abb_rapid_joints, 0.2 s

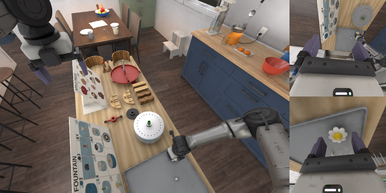R joints 62 53 -115 112 -129 56 -105, 346 -269 914, 0 0 -100, 0 -100 0, 72. L joints 118 17 -101 70 116 -97 52, 588 78 1459, 0 0 -100, 0 -100 0, 94. Torso joints 633. Base. Camera 231 -29 1698, 59 -24 -77, -38 -92 0
T_ROB_R: MoveAbsJ [62.2,52.6,-114.8,111.7,-129.1,56.5,-104.8], vmax, fine, tool0;
T_ROB_R: g_MoveTo 72.4;
T_ROB_L: MoveAbsJ [117.7,16.8,-100.6,69.7,115.6,-97.3,52.0], vmax, fine, tool0;
T_ROB_L: g_MoveTo 94.0;
Set_torso [633.3];
Set_base [0.0,0.0,0.0];

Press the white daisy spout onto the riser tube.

T_ROB_R: MoveAbsJ [61.1,51.9,-114.8,110.3,-129.8,55.6,-104.6], vmax, fine, tool0;
Set_base [-0.2,0.0,0.0];
